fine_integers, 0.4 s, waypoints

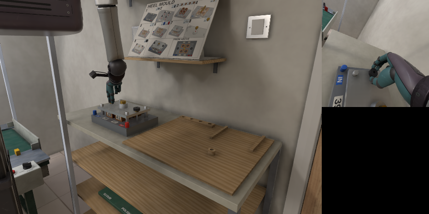R 408 423 108, 5 18 -98, 27 94 19, 25, tips 13 26 124, 24 66 125, 6 66 124, -10 40 65, -21 39 58. Base. Camera -9 -557 380, 58 76 -29, 80 -60 -1
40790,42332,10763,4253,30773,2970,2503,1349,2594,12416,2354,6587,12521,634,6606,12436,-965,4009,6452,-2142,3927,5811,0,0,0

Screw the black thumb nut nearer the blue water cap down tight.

40525,42353,10706,14167,27028,2460,826,1840,4898,11679,2190,5431,12213,531,5676,12118,-962,4003,6059,-2042,4027,5511,-9,3,7
